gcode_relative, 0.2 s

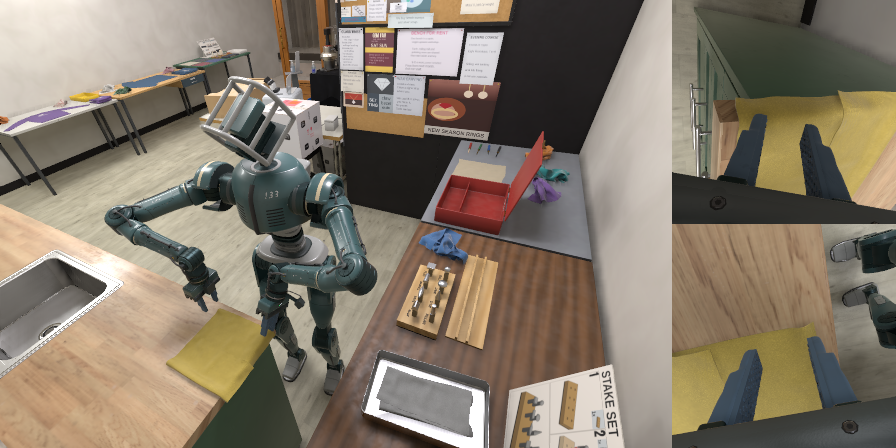R 325 -152 126, 4 -1 -100, -99 14 -4, 40. L 347 88 103, 44 -17 -88, 88 -13 46, 30. Base. Camera 847 568 1005, -74 -30 -61, -33 94 -7

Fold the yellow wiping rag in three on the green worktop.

T2 G91 G1 X-12.9 Y5.0 Z-4.5 A-2.3 B-5.0 C-0.8 S29.8
